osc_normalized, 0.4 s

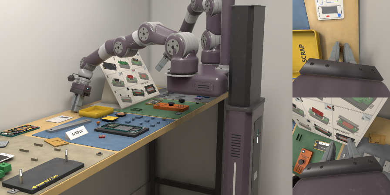R 440 -363 167, 53 31 -79, 50 -87 -1, 39. L 630 140 16, 11 36 -93, 97 -26 2, 17. Base. Camera -572 1643 455, 47 -86 -20, -88 -48 0

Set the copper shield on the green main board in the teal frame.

[0.000, 0.000, 0.000, 0.000, 0.000, 0.000, 0.17, -0.003, 0.003, 0.156, 0.000, 0.000, 0.000, 0.70, 0.000, 0.000, 0.000]
